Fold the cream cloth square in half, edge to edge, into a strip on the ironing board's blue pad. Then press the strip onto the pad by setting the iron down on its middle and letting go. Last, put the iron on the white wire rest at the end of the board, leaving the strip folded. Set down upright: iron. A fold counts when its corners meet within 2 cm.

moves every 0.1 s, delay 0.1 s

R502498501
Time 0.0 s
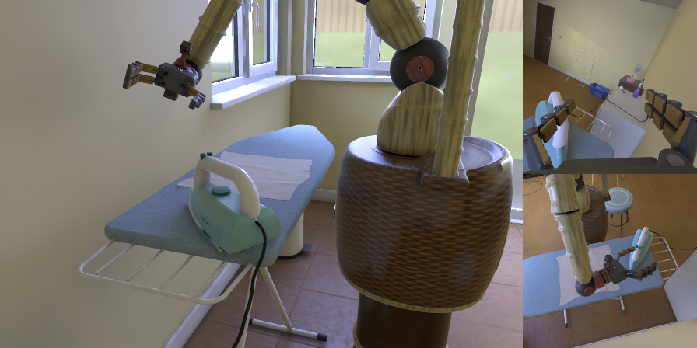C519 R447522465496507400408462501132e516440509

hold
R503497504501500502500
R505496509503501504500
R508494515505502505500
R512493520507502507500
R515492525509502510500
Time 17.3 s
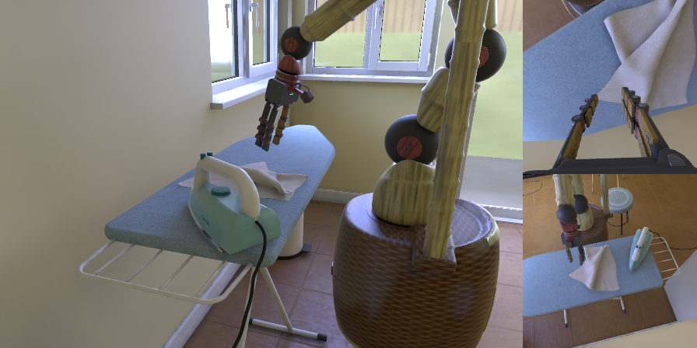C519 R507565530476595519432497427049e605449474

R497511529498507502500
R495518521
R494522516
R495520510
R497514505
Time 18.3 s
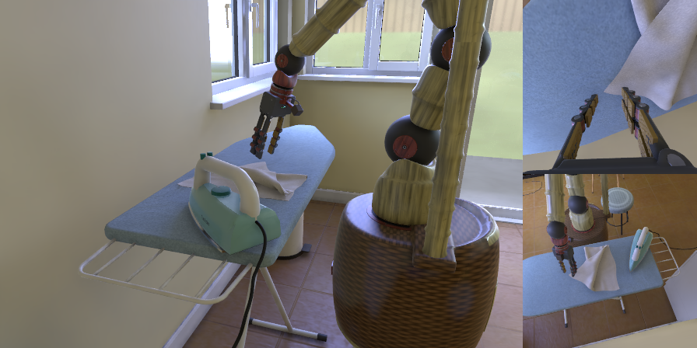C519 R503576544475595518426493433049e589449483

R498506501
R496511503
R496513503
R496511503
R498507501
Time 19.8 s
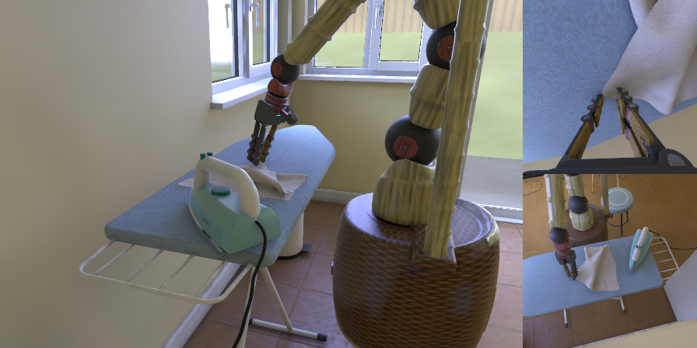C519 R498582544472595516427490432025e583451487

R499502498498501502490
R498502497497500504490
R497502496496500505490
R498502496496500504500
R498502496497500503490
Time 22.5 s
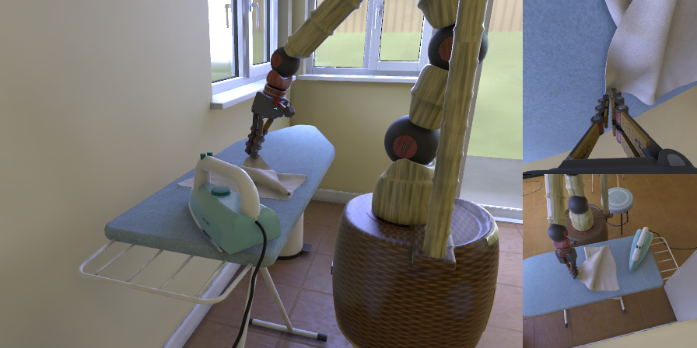C519 R494574539467594513427484433001e587449484

R469473472507500492500
R466480469508500492500
R465488468509499492500
R466495467509499491500
R466503467509500491500
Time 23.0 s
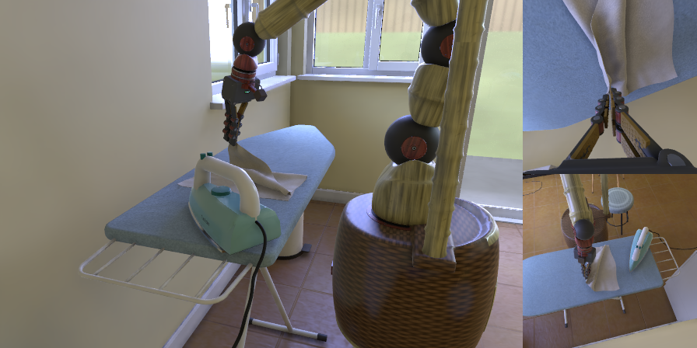C519 R478562525481594527427505432001e580448484

R466509467509500491500
R468516469510500491500
R471522472510500490500
R476527477509499491500
R482528483508499492500
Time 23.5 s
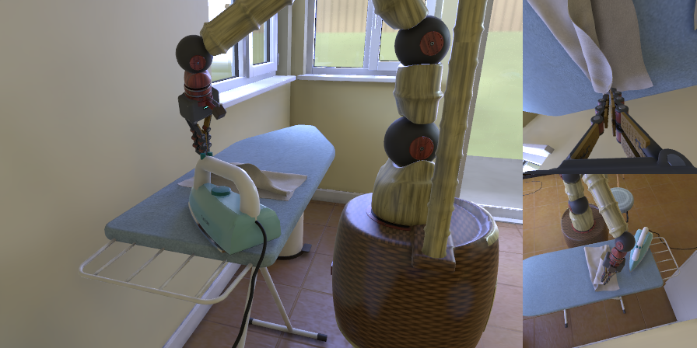C519 R460568508498590544429530436001e553455480

R490522490506499494500
R496514495504500497500
R500505498502500499500
hold
R501499500
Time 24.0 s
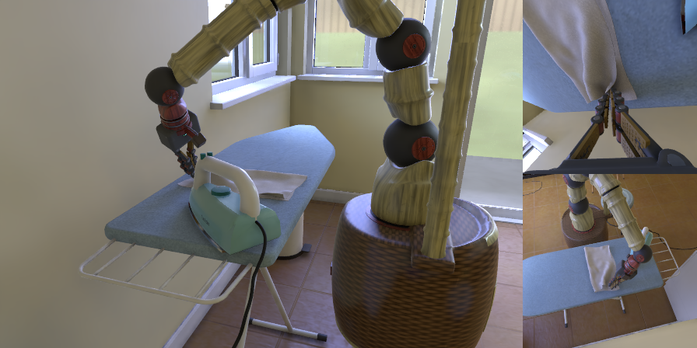C519 R454579502507585553433543439001e537463475

hold
hold
R501498501
hold
R502497502
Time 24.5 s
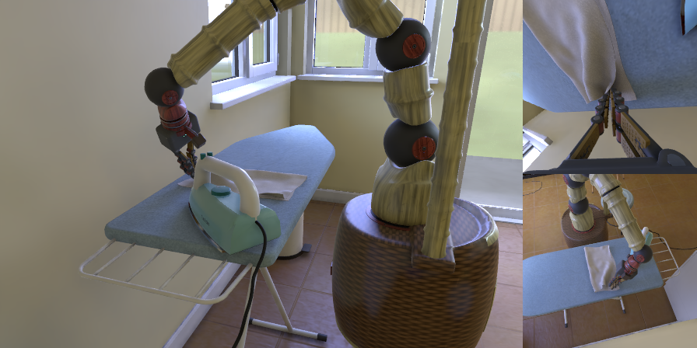C519 R454579502507585553434543439001e537463475

hold
hold
hold
R499498498
R497498495
R495498492
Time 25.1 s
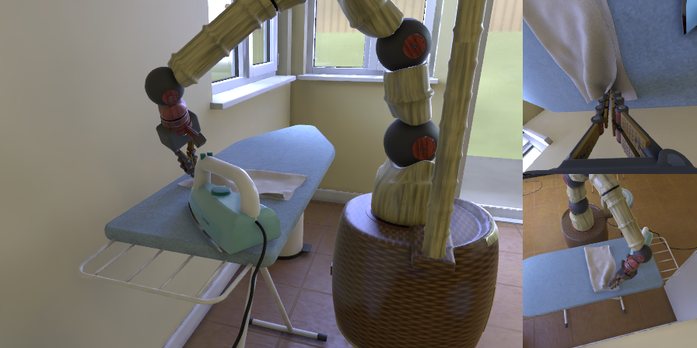C519 R454578502507585552433543439001e537463475

R494497490
R495497491
R496498494500500500524
R499499497
R500498499
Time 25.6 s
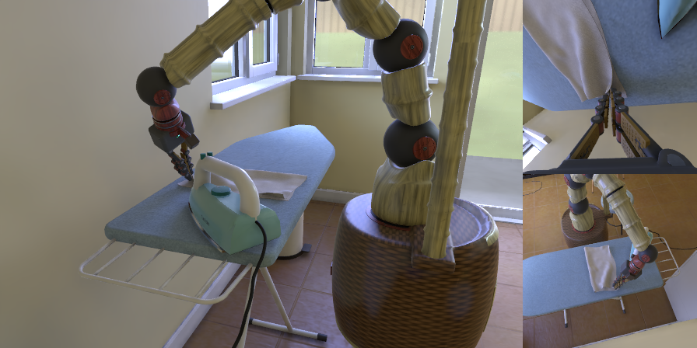C519 R451578498507585553434543439001e535465473

hold
R501498500
hold
hold
hold
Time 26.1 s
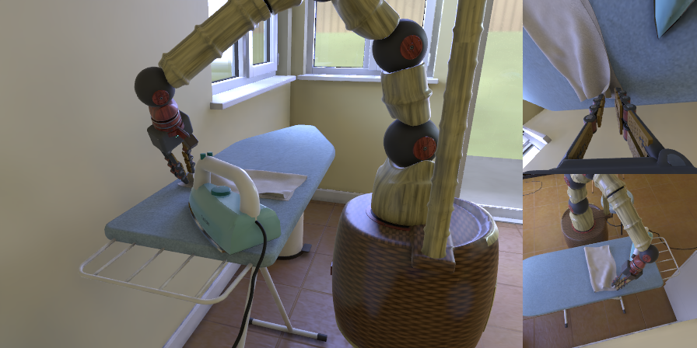C519 R451578497507585553434543439024e534465473

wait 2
R500498500
R499498499
R499498498499500501500
R497497496498500502500
R494494494496500504500
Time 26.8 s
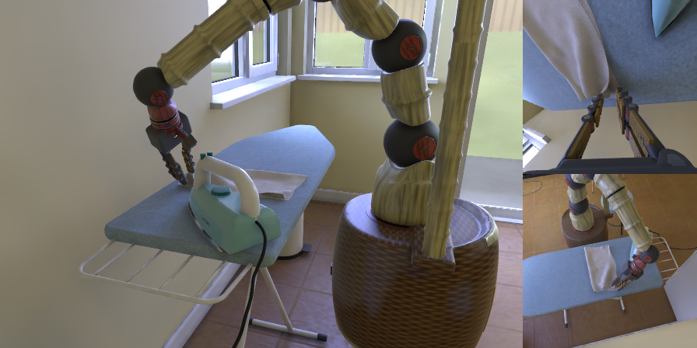C519 R450578497507585552433543439026e534465473

R490491491493500508500
R489487490491500510486
R494475494492500508500
R499464502495498505500
R507471511495492504500
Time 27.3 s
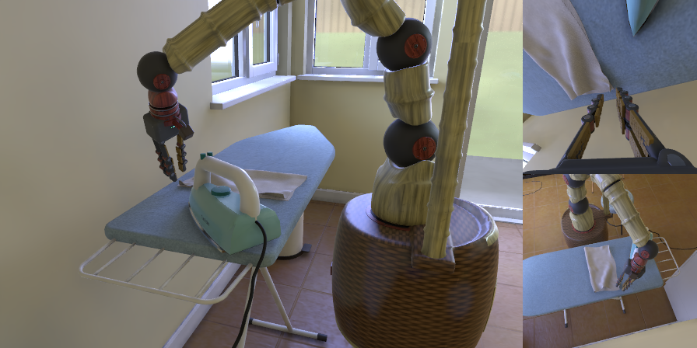C519 R445572492496590543429528435026e540461474

R514487518493487504500
R519497524492484504500
R521498527492483504500
R521499527492483505500
R521499527493484505500
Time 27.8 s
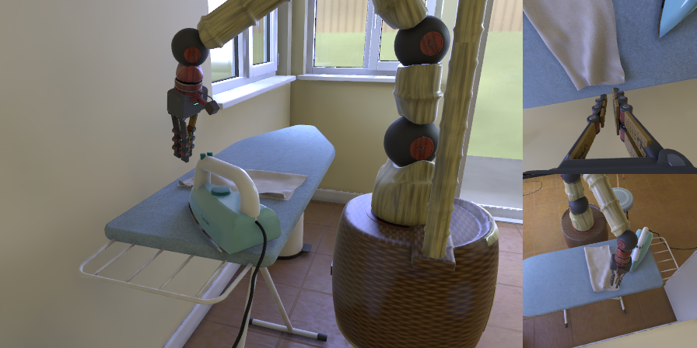C519 R452565502481594529444514418012e558453481

R520499525493485504500
R517499521494487503500
R512499515496491502500
R508498509498494501500
R504498504
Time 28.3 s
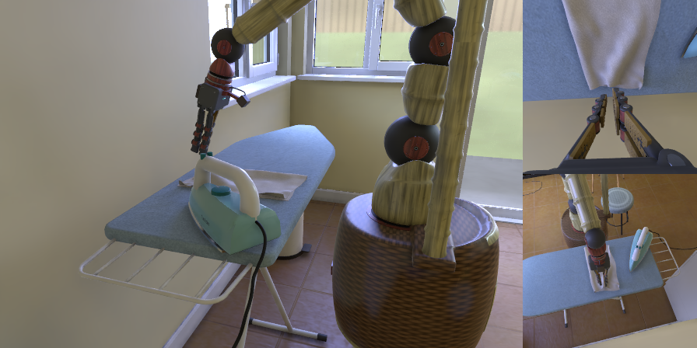C519 R460566513469594512465501406012e571450485

hold
hold
hold
hold
hold
R502499500
